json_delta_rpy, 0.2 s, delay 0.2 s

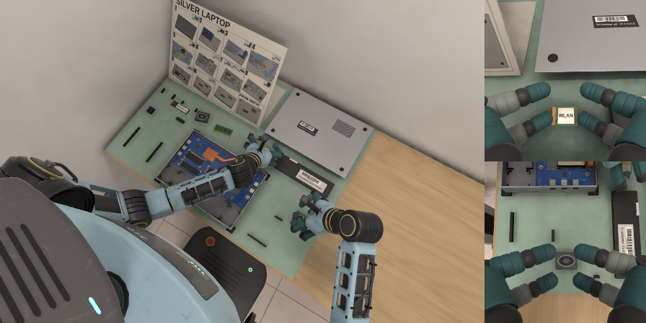R 366 -158 116, 0 50 -86, 100 0 0, 16, tips 19 -16 109, 19 16 109, -19 16 109, -19 -16 109. L 531 43 20, 77 2 -64, -1 -100 -4, 27, tips 19 22 109, 19 -22 110, -19 -21 109, -19 22 109. Base. Camera 191 -127 916, 25 22 -94, 55 -83 -5

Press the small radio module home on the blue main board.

{"left": {"grip": 0.23, "thumb": {"thumb_x": 0.0, "thumb_y": -2.0, "thumb_z": 0.1}, "index": {"index_x": 0.0, "index_y": 3.0, "index_z": 0.0}, "ring": {"ring_x": 0.0, "ring_y": -2.5, "ring_z": 0.1}}}
